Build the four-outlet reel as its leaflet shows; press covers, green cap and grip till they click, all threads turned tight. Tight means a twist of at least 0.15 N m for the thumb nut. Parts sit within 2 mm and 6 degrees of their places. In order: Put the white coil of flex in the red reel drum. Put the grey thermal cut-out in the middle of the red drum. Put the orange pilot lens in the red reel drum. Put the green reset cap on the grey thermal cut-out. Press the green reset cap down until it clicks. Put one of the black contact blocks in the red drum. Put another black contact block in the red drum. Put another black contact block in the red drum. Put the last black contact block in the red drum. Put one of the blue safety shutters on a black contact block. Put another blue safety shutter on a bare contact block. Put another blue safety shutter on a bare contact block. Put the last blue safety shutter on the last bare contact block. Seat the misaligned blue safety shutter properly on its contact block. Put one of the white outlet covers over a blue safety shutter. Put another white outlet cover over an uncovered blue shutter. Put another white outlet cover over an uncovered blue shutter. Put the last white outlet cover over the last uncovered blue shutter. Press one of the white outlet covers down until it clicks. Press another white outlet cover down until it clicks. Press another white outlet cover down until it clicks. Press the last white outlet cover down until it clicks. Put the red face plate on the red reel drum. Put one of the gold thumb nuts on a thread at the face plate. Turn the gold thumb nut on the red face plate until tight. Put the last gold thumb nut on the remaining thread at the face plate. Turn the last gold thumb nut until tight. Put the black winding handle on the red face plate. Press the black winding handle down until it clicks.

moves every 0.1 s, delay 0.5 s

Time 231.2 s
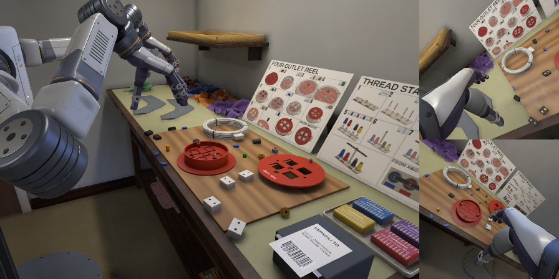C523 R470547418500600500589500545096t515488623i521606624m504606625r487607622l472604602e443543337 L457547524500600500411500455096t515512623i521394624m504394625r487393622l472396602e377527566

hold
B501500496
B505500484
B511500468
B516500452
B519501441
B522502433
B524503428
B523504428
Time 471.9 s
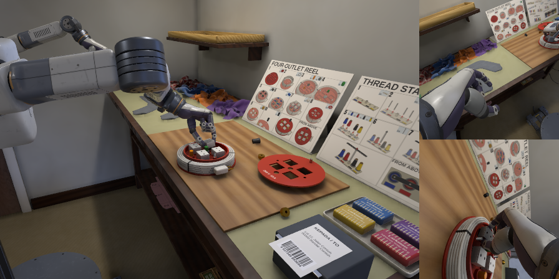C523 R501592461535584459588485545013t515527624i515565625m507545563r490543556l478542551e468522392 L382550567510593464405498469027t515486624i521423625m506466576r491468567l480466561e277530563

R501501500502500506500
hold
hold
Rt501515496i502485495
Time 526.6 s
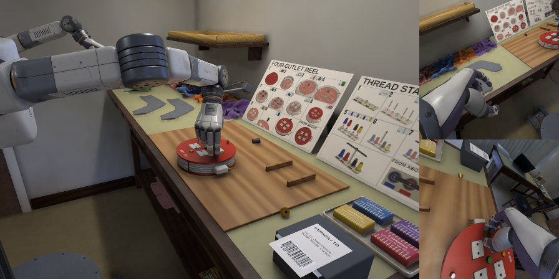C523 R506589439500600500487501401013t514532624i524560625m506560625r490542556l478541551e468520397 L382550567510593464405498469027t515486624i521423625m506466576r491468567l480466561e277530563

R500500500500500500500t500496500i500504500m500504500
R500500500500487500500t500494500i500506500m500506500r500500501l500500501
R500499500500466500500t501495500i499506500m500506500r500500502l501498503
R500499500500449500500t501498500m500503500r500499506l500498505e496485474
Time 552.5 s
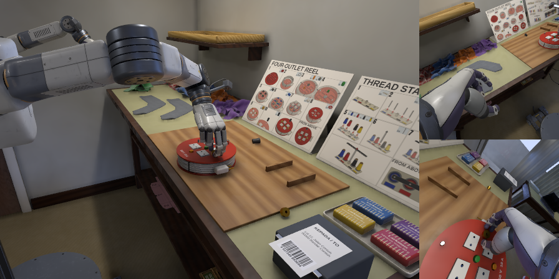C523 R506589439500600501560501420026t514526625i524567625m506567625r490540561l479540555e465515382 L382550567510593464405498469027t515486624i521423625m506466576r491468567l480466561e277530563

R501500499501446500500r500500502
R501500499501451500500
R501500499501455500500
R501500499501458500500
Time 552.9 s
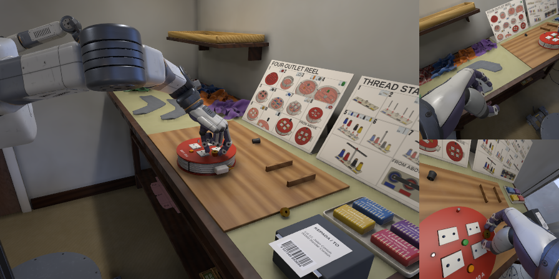C523 R505589439499600500599501489026t514526625i524567625m507567625r490540564l478539559e459518361 L382550567510593464405498469027t515486624i521423625m506466576r491468567l480466561e277530563

R502500499501461500500
R502500500500461500500e503512502
R501500500500459500500e505519504
R500500500500457500500e509524510
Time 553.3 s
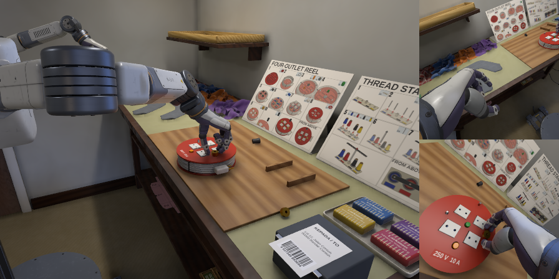C523 R505589439499600499582501557026t514526625i524567625m507567625r490540566l479539559e453523349 L382550567510593464405498469027t515486624i521423625m506466576r491468567l480466561e277530563

R500500499500454500500
R500501500500449500500
R501501500501444501500
R501501501503441502500
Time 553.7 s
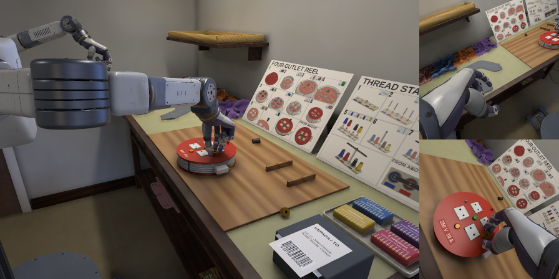C523 R506589439500600499542501591026t514526625i524567625m507567625r490540566l479539559e454528349 L382550567510593464405498469027t515486624i521423625m506466576r491468567l480466561e277530563

R501501500504440503500
R501502500504440504500e520504567
R501501500503445504500
R501499501501459503500
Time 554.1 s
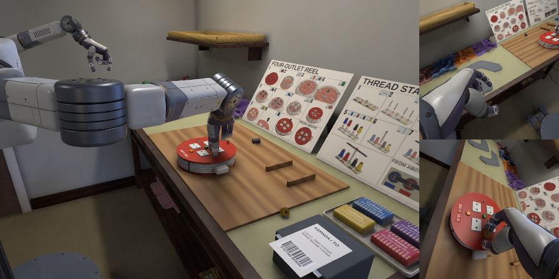C523 R506589438500600499480501598026t514526625i524567625m507567625r490540566l479539559e460534359 L382550567510593464405498469027t515486624i521423625m506466576r491468567l480466561e277530563

R501499501500472502500
R501500499499480501500
R501501499499481501500e500493525
R500502500499481501500e500484528 Le501499500
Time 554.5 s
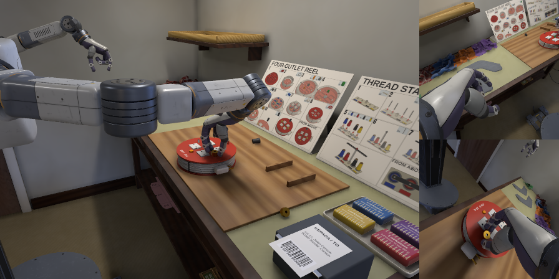C523 R506589438495600503416494554026t514526625i524567625m507567625r490540566l479539559e468537382 L382550567510593464405498469027t515486624i521423625m506466576r491468567l480466561e277530563

R500501502500481501500e499478531
R500500501500483501500e498477532
R501500500500484501500e496478536
R501499499499486501500e494482534
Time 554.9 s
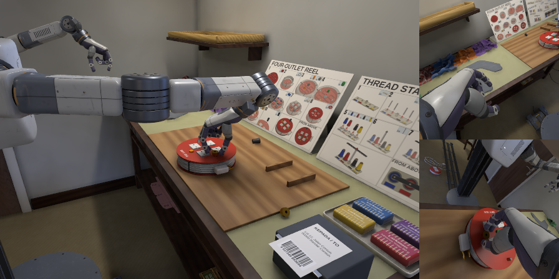C523 R506589438490600502402490519026t514526625i524567625m507567625r490540566l479539559e469537395 L382550567510593464405498469027t515486624i521423625m506466576r491468567l480466561e277530563

R500499499499489500500
R500500499500493500500
hold
hold
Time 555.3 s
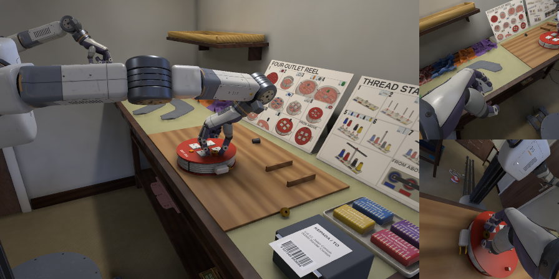C523 R506590439488599500401488494026t514526625i524567625m507567625r490540566l479539559e468528407 L382550567510593464405498469027t515486624i521423625m506466576r491468567l480466561e277530563

hold
R499500500
hold
hold
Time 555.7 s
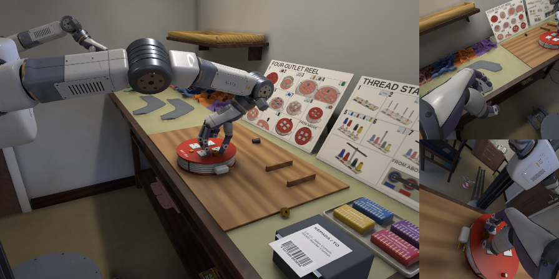C523 R506589439488599498402488481026t514526625i524567625m507567625r490540566l479539559e467525413 L382550568510593464405498469027t515486624i521423625m506466576r491468567l480466561e277530563

hold
hold
hold
R500500500500501500500
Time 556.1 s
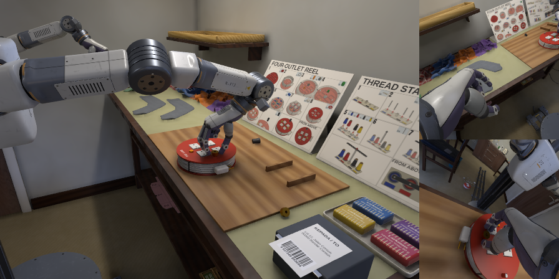C523 R506589439488599498403488481026t514526625i524567625m507567625r490540566l479539559e467525412 L382550568510593464405498469027t515486624i521423625m506466576r491468567l480466561e277530563

R501499499499506501500
R501498499499511501500e501501499
R501500499500514502500
R501502499500514502500
R501503499500510502500
hold
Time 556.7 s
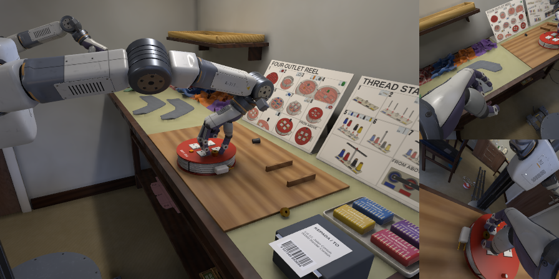C523 R506589439488599498402488484026t514526625i524567625m507567625r490540566l479539559e467526412 L382550567510593464405498469027t515486624i521423625m506466576r491468567l480466561e277530563

hold
Rt501500500
hold
Rt501506500i500495500m500495500
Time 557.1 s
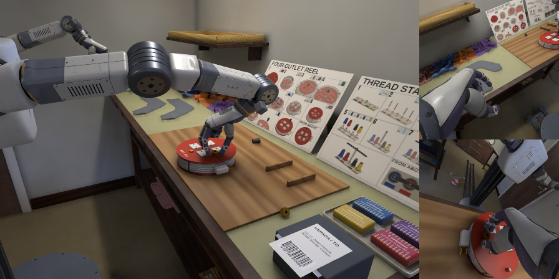C523 R506590438485599500401485501026t514526625i524567625m507567625r490540566l479539559e468527410 L382550567510593464405498469027t515486624i521423625m506466576r491468567l480466561e277530563

Rt500506500
Rt500506500i500495500m500495500
Rt500501500i500494500m500495500
Ri500495500m500499500
Rt500500499i500494500
